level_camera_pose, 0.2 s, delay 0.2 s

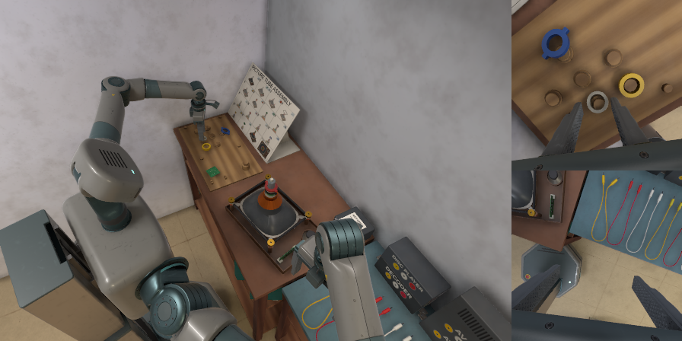R 159 765 269, 0 100 0, 63 0 -78, 128. L -253 1096 1173, -3 100 -1, 3 -1 -100, 50. Base. Camera 1144, 1 76 65, 100 -2 0
R540691317500600500563500422128 L437774543497600499503499400050 B500500500

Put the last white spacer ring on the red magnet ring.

L438775544478597491526497403050
